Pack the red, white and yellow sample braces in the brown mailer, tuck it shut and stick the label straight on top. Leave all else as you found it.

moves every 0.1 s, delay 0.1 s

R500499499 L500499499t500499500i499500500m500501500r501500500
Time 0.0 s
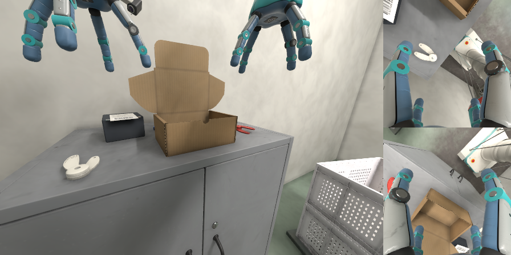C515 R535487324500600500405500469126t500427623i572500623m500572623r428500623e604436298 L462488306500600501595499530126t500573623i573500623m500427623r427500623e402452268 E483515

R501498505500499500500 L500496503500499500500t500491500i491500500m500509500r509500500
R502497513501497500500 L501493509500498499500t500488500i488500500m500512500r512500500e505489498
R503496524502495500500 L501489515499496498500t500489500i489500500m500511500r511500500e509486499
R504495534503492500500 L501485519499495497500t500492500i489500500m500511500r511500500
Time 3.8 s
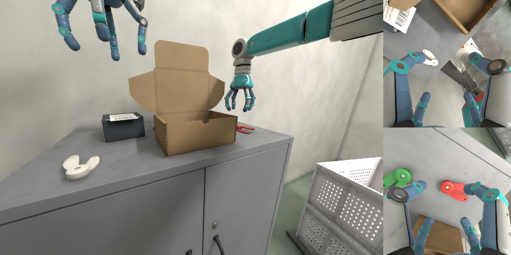C515 R546518385500600498515498401083t500449623i546500623m500546623r454500623e576465319 L462481316505600498592496538089t500551623i551500623m500449623r449500623e410447269 E483515

hold
R500499498t500505500i496500500m500496500r504500500
R500506498t500507500
R501514498500499500500i495500500m500495500r505500500
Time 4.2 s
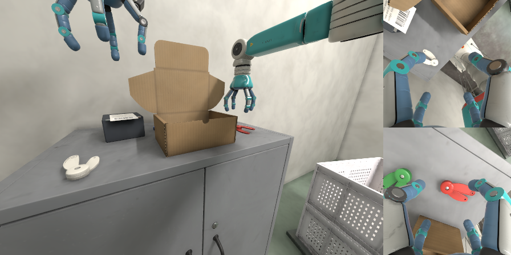C515 R546518385500600498515498401088t500449623i551500623m500551623r449500623e576465319 L462481316505600498592496538089t500551623i551500623m500449623r449500623e410447269 E483515

R501522498500498500500i495500500m500495500r505500500
R501527498500498500500t500504500i495500500m500495500r505500500
R501527498500498500500t500504500i495500500m500495500r505500500
R500523499501498500500t500505500i495500500m500495500r505500500
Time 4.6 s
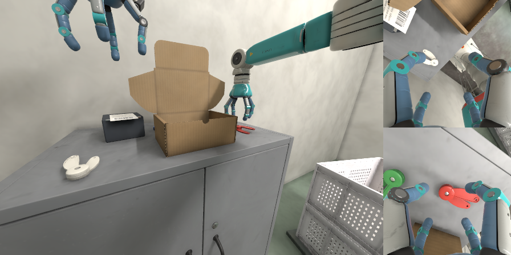C515 R546527384500600498517498402075t500455623i544500623m500544623r456500623e577470320 L462481316505600498592496538089t500551623i551500623m500449623r449500623e410447269 E483515

R500517499t500505500i495500500m500495500r505500500
R500512499t500505500i495500500m500495500r505500500
R500505499t500505500i495500500m500495500r505500500
Rt500505500i495500500m500495500r505500500
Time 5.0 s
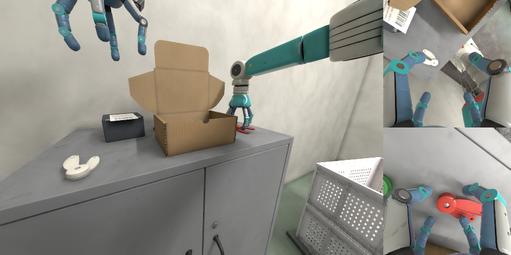C515 R546536384500600498519498402064t500462623i539500623m500539623r461500623e578474320 L462481316505600498592496538089t500551623i551500623m500449623r449500623e410447269 E483515

Rt500505500i495500500m500495500r505500500
Rt500505500i495500500m500495500r505500500
Rt500505500i495500500m500495500r505500500
Rt500504500i495500500m500495500r505500500
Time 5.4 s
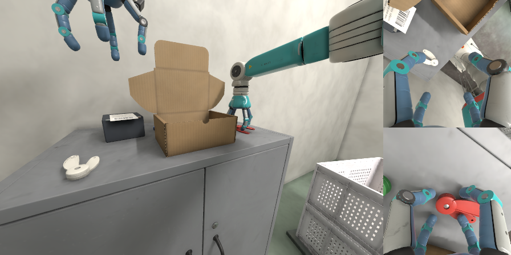C515 R546536384500600499519499402052t500468623i533500623m500534623r467500623e578474320 L462481316505600498592496538089t500551623i551500623m500449623r449500623e410447269 E483515

Rt500504500i495500500m500495500r505500500
Rt500504500i495500500m500495500r505500500
Rt500504500i495500500m500495500r505500500
Rt500504500i495500500m500495500r505500500
